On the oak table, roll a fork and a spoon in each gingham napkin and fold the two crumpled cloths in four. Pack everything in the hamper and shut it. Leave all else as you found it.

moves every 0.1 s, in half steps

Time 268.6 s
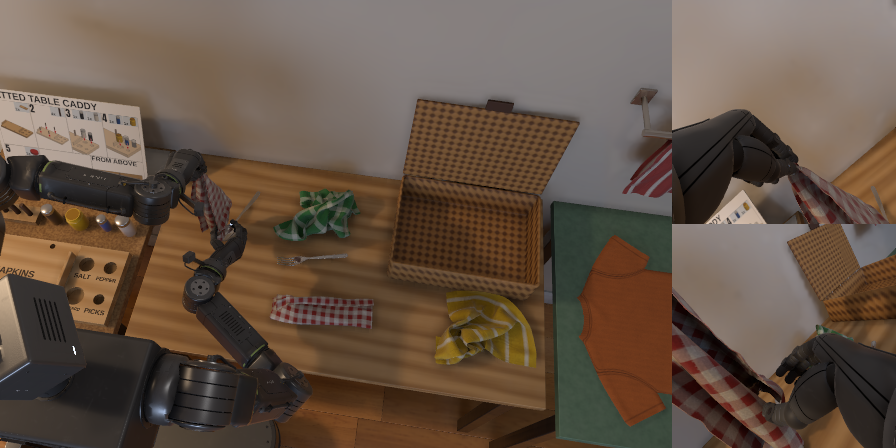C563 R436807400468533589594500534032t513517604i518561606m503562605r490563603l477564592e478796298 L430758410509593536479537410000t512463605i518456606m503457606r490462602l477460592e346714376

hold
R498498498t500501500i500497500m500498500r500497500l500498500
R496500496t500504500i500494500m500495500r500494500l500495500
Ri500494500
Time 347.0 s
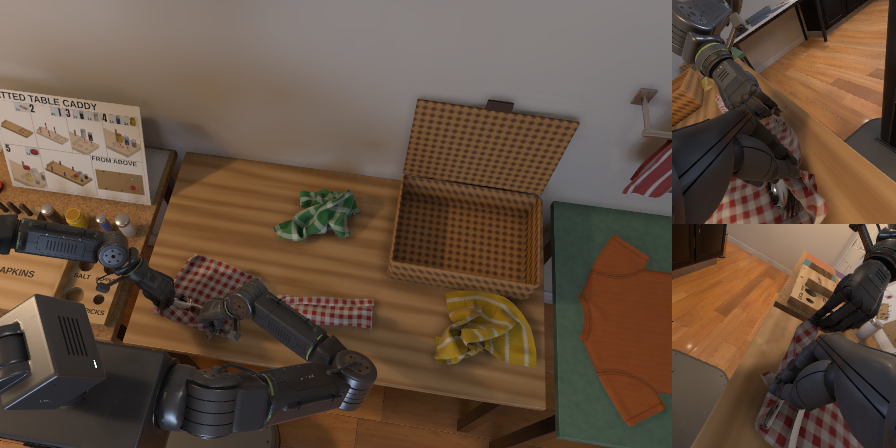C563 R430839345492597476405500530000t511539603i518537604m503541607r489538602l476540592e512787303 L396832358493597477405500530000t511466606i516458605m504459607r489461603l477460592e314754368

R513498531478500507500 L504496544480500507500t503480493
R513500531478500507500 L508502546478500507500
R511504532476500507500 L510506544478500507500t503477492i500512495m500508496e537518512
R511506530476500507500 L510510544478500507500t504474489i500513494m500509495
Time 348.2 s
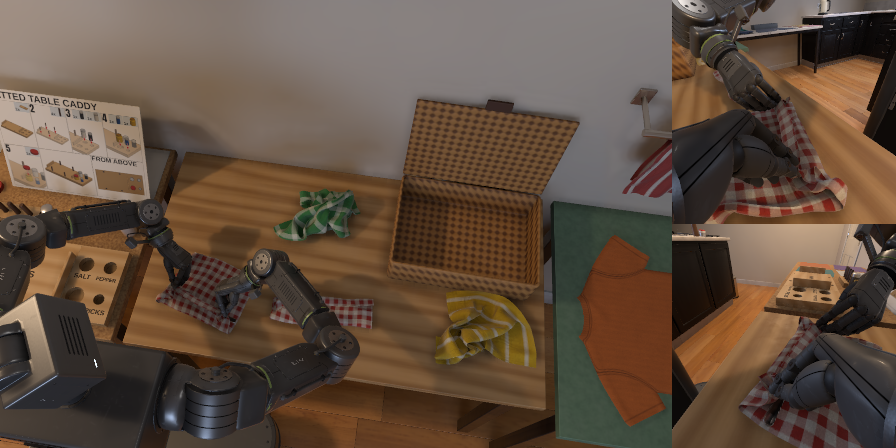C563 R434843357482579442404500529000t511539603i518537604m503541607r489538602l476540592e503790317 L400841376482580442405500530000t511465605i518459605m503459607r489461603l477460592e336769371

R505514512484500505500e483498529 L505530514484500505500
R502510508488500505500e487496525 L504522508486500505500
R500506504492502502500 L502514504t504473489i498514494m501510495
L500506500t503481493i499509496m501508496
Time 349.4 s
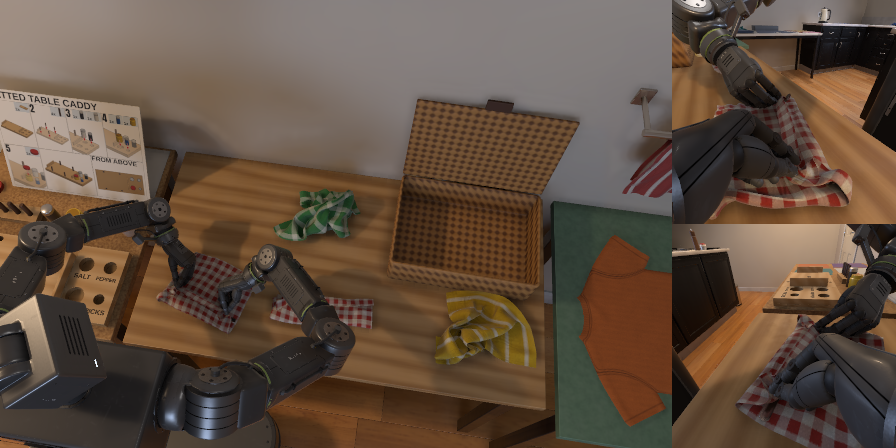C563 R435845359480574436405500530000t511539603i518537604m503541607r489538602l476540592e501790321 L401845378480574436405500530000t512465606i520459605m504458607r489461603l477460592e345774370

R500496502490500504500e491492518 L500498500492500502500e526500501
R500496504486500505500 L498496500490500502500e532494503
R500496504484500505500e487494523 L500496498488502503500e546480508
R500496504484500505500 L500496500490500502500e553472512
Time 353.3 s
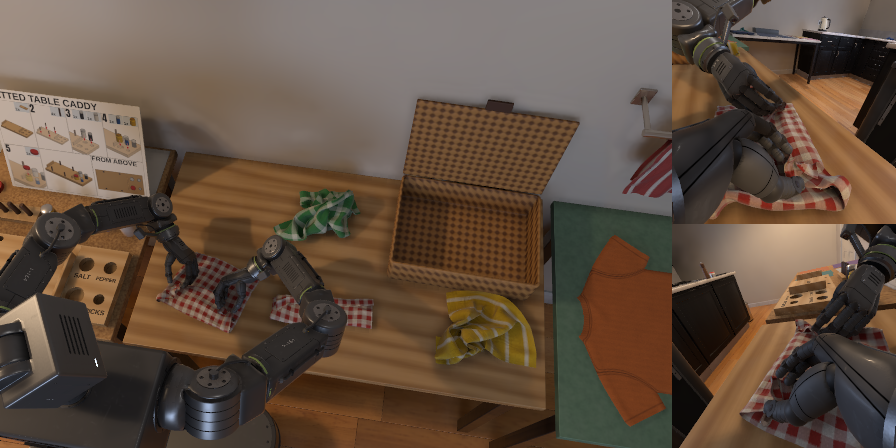C563 R435842361476561424405500530027t513520605i518559605m503559605r489560602l477561591e498785329 L401842378479570432404500530027t513481605i518441605m503441605r490441602l477439591e352768372

R502468500528500491500e540460494 L494460502526500493500e439448517
R502468498532500491500e544462488 L494460496530500491500e428452511
R502470494534500490500 L496466490532500491500e426462505
R498474490534500490500 L497474484530500489500e432470499
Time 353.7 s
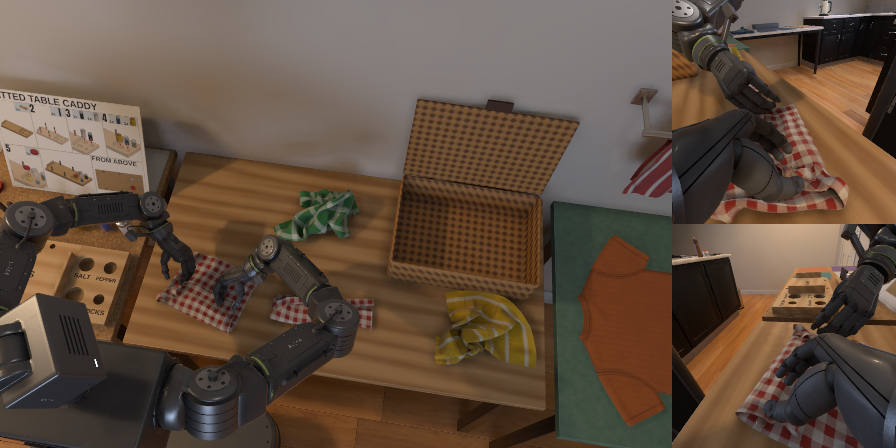C563 R436838361480574436405500530027t513520605i518559605m503559605r489560602l477561591e504779327 L400837378482581444405499530027t513481605i518441605m503441605r490441602l477439591e342760374

R495478484534500490500e535480470 L499480480530500489500e434478495
R493482478534500488500 L499484476530500489500e438484491
R491486472536500488500 L499486474532500491500e444482491
R489488470536500488500 L499486472532500491500e452478492
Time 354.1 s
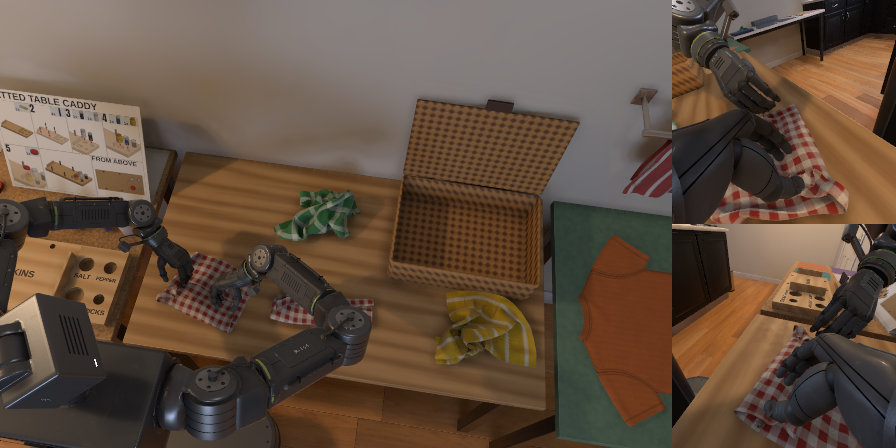C563 R435836359485586451405501530027t513520605i518559605m503559605r489560602l477561591e510776323 L400835375487590458405500530027t513481605i518441605m503441605r490441602l477439591e331757374

R487490469536500490500 L499488470532500491500e460474494
R487490469534500490500 L499490470530500491500e468472495
R487490469534500490500 L499490470530500491500e470468495
R489492470532500491500 L501490472528500489500e478468497
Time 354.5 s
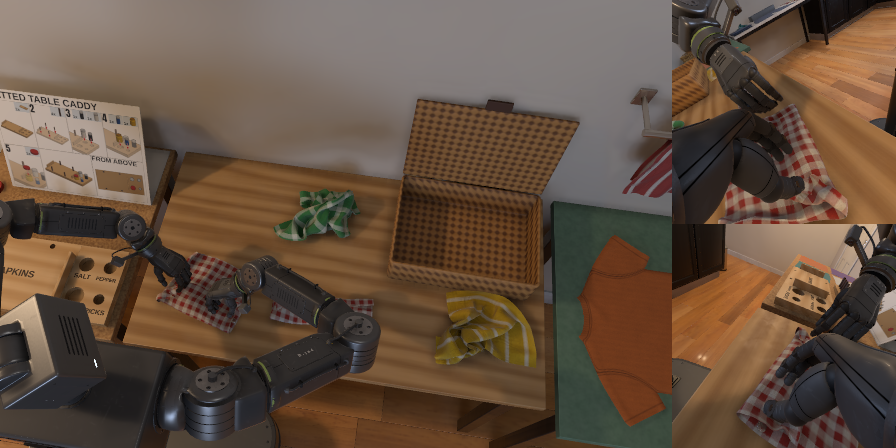C563 R434835355491595469405501530027t513520605i518559605m503559605r489560602l477561591e514773318 L400834372491596474404499530027t513481605i518441605m503441605r490441602l477439591e325752373

R489492472530500493500 L501490474526500491500e482472497
R491494474524500493500 L499492478522500493500e488470499
R491494480520500495500 L499494482518500495500
hold
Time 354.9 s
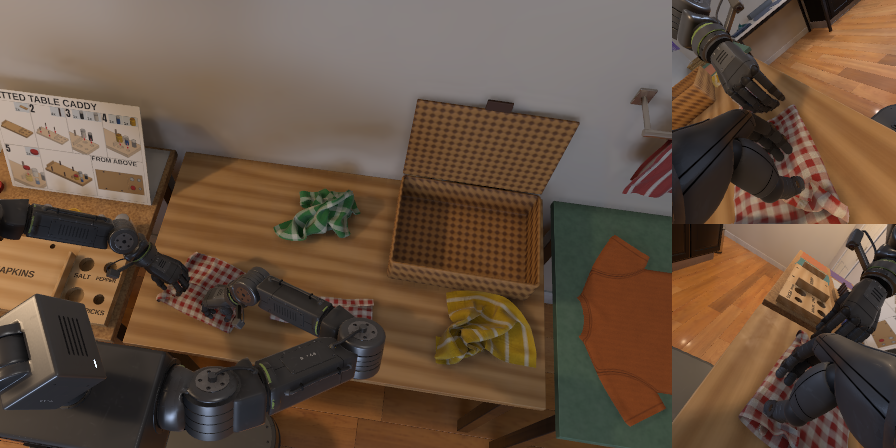C563 R432834351494598482405500530027t513520605i518559605m503559605r489560602l477561591e517771315 L401833369495599486404499529027t513481605i518441605m503441605r490441602l477439591e323747372

L500498492506500498500
R498498496
hold
L498500498
hold
R502500504502500500500t500497500i500503500m500503500r500503500l500503500 L500500502t500503500i500497500m500497500r500497500l500497500
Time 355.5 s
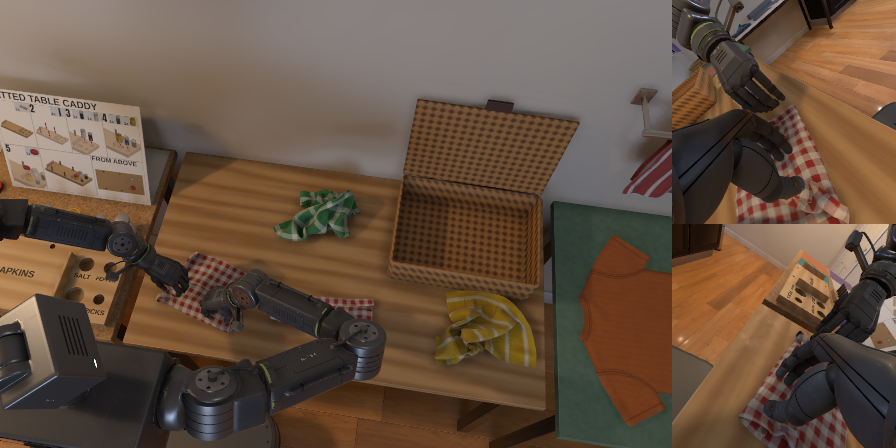C563 R432834351495598483405500530027t513520605i518559605m503559605r489560602l477561591e517771315 L401833369496599487404500529027t513481605i518441605m503441605r490441602l477439591e323746372

R507502514504500500500 L504500510502500498500
R513504525506502500500 L511502518504502496500
R520506537508504500500 L515504527506504496500t500501500
R524506545508504500500 L517506533508504494500
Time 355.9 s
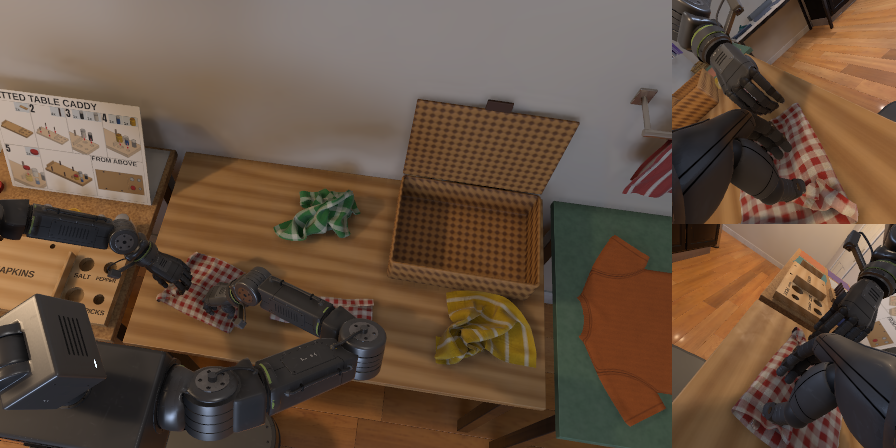C563 R434834355494599486405499531032t512517605i518562605m503562605r489562602l477564591e517771315 L402833371497599489405501530033t512483605i518438605m503438605r490438602l477436591e323747372

R526506549510504500500 L520506537508504494500
R526506549510504500500 L520506539508502494500
R524508549510504500500 L520506539508504494500
R526508551510504500500 L520506539508502494500
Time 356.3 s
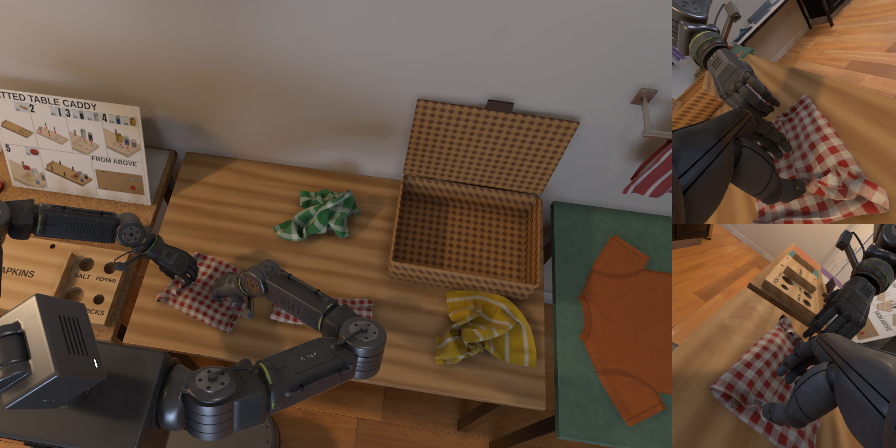C563 R438836363494599491405498533032t512517605i518562605m503562605r489562602l477564591e517771315 L406835378500600493405503532033t512483605i518438605m503438605r490438602l477436591e325751373

R526508551510504500500 L520506537508504494500e518516503
R526508551512504499500 L520506537510502494500
R526508551510504500500 L520506537510504494500
R524508549510504500500 L520506537508502494500
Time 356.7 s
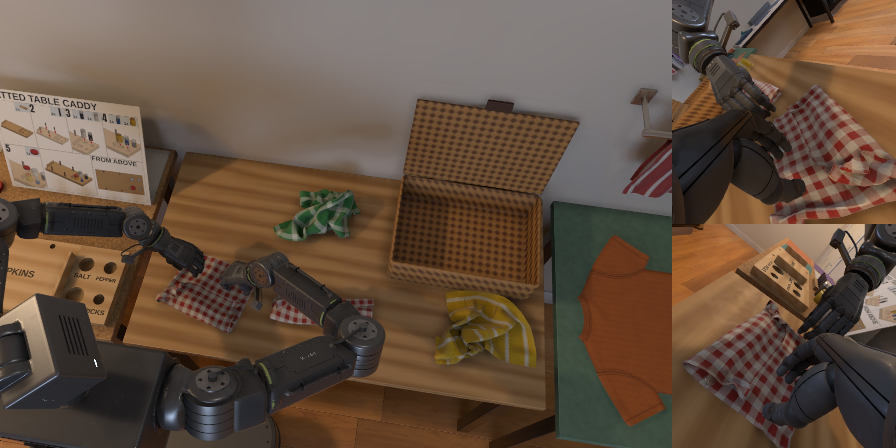C563 R443837371494600496406496534032t512517605i518562605m503562605r489562602l477564591e516771316 L409836384504600497406504534033t512483605i518438605m503438605r490438602l477436591e328754373

R524506545510504500500 L518506535508504496500
R520506539510504500500 L515504529508502496500
R517504533 L513504523506502496500
R511502522506502500500 L509502516
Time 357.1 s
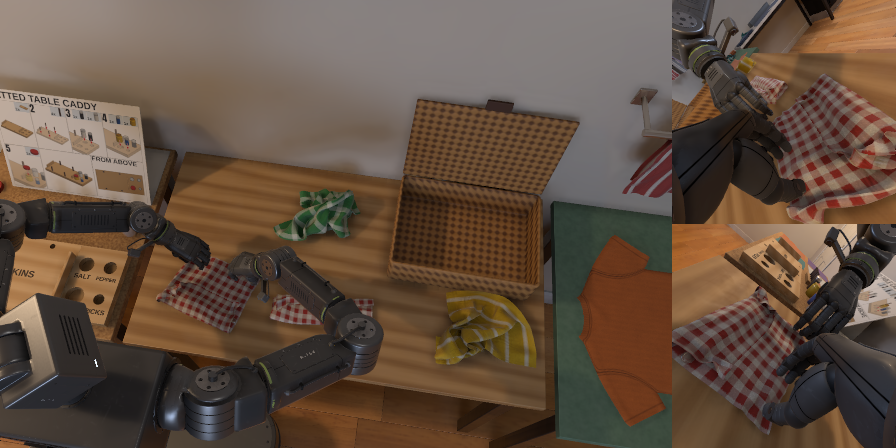C563 R446838379494600501407494536032t512517605i518562605m503562605r489562602l477564591e515772317 L412837389506600501407505536033t512483605i518438605m503438605r490438602l477436591e330757373

R507500512 L504500510
hold
hold
hold
R498504502 L498504502
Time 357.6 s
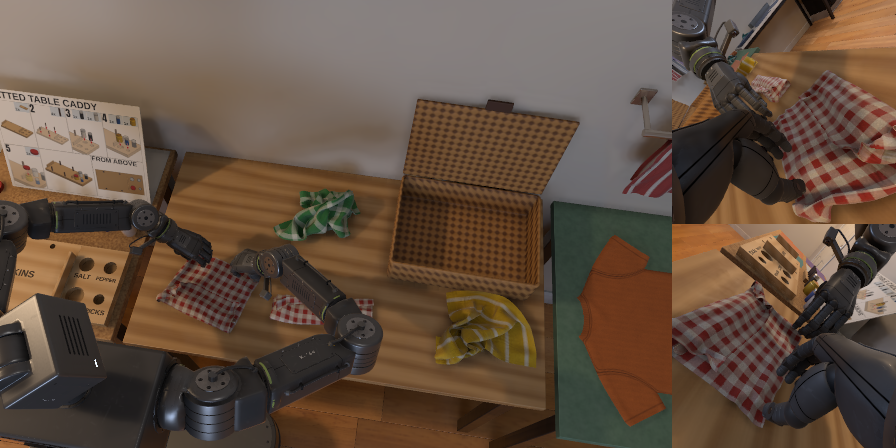C563 R447839380494600503407493536032t512517605i518562605m503562605r489562602l477564591e515772318 L413837391507600501407506536033t512483605i518438605m503438605r490438602l477436591e331758373

R496510504 L498510506
R494518508 L501518512
R492522508 L501524516
R492526508 L499526518
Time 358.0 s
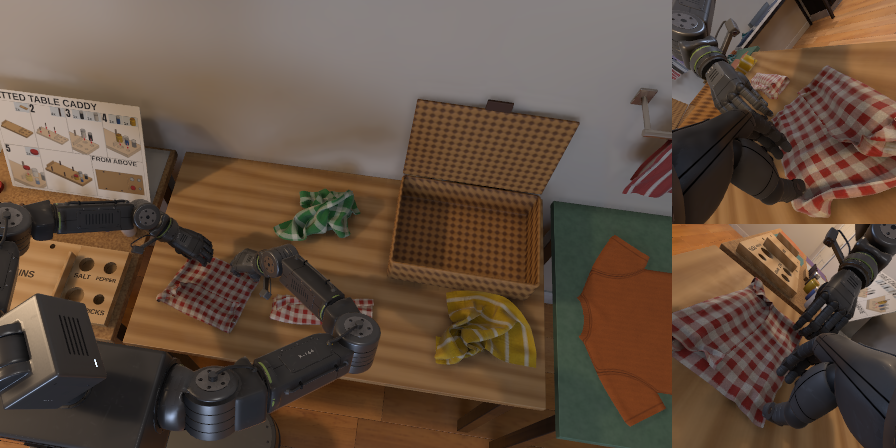C563 R447841382494600503407493536032t512517605i518562605m503562605r489562602l477564591e514774319 L413839393507600501407506536033t512483605i518438605m503438605r490438602l477436591e332760373

R494526506 L499528516
R494528504 L499530512
R496528502 L500532508502500500500
R498528500 L500532506
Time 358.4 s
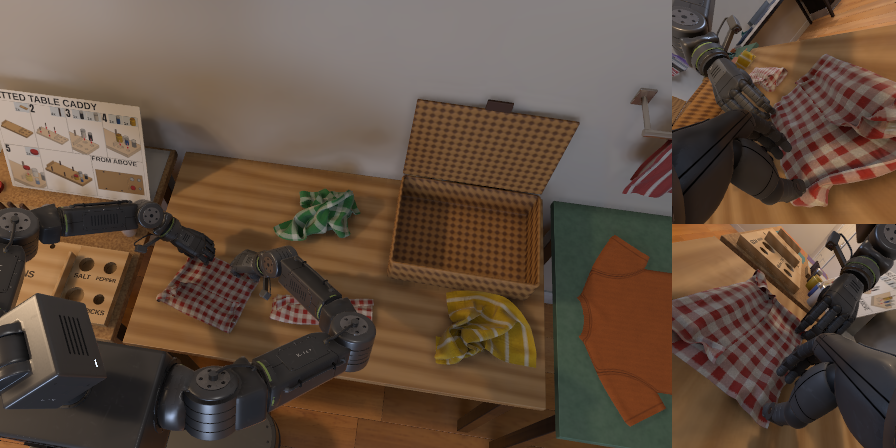C563 R446846383494600503407493536032t512517605i518562605m503562605r489562602l477564591e512776320 L413844395507600501407506536033t512483605i518438605m503438605r490438602l477436591e335765372

R498526498e490508508 L500530502
R498522498 L500524500
R500516498 L498520498e510508498
Le510506500
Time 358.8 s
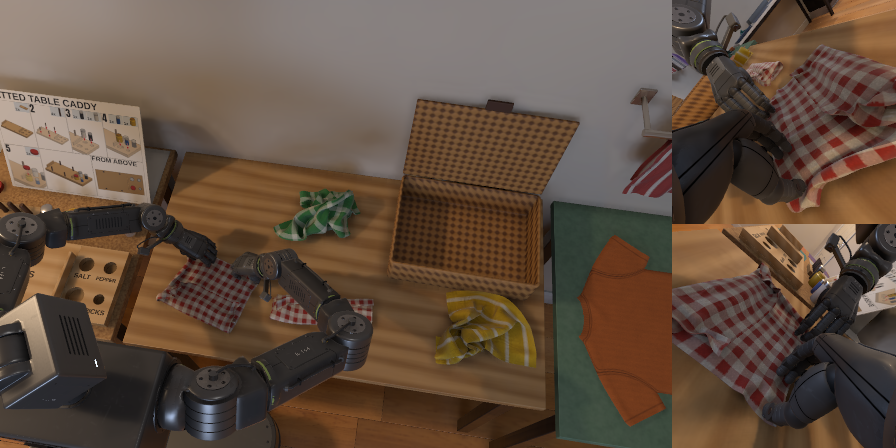C563 R446849383494600503407493536033t512517605i518562605m503562605r489562602l477564591e511777321 L413849396507600502407506536033t512483605i518438605m503438605r490438602l477436591e336768371

R500508498
hold
hold
hold
Rt500505500i500495500m500495500r500495500l500494500 Lt501495500i500505500m500505500r500505500l500506500
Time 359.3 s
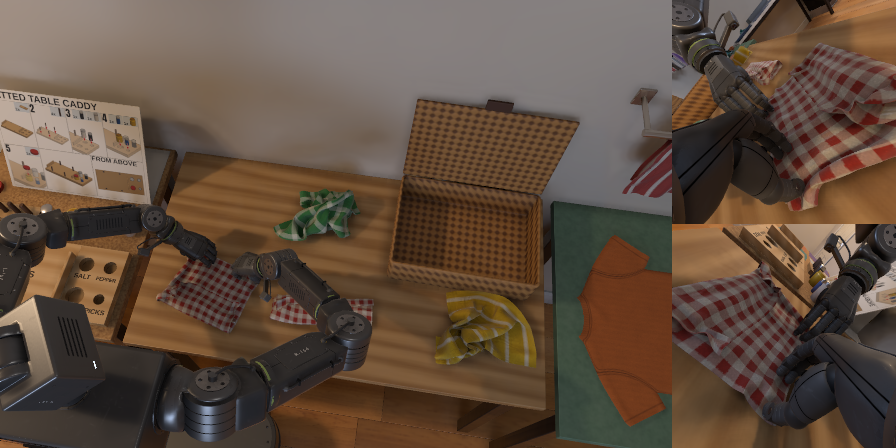C563 R446849383495600503407494536032t513517604i518562605m503562605r489562602l477564591e510777321 L413849396507600502407506536032t512483604i518438605m503438605r490438602l477436591e337768372

R498506498 L500502498
Ri500494500m500495500r500495500 L502502498i500505500m500505500r500505500l500506500
Rt500505500i500494500m500495500r500495500l500495500 Lt500495500i500505500m500505500r500505500l500505500
Rt500505500i500494500m500495500r500495500l500495500 Lt500495500i500505500m500505500r500505500l500505500
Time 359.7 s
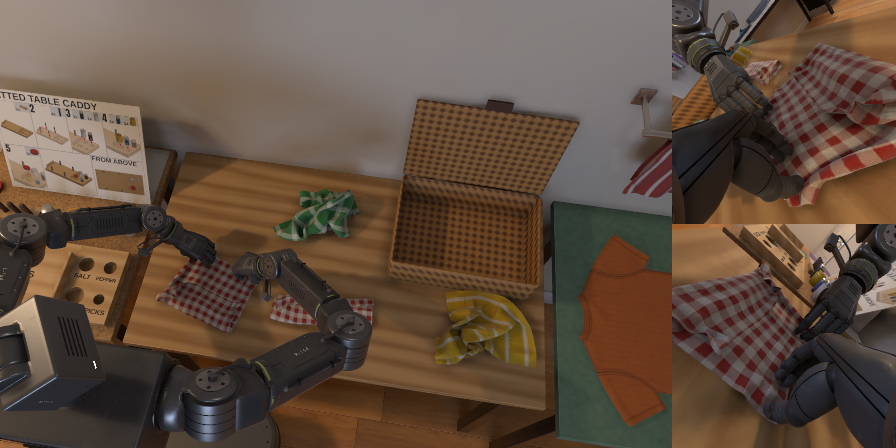C563 R446849383495600503407494536024t512519605i518556606m503556605r489557602l477557592e510777321 L413849396506600502407505536023t512479605i518444605m503444605r490443602l477443591e337768372

Rt500505500i500494500m500495500r500495500l500495500 Li500505500m500505500r500505500l500505500
Rt500506500i500494500m500495500r500494500l500495500 Lt500495500i500505500m500506500r500505500l500505500
Rt500506500i500494500m500495500r500494500l500495500 Lt500495500i500505500m500505500r500505500l500505500
Rt500506500i500494500m500495500r500494500l500495500 Lt500495500i500505500m500506500r500505500l500505500
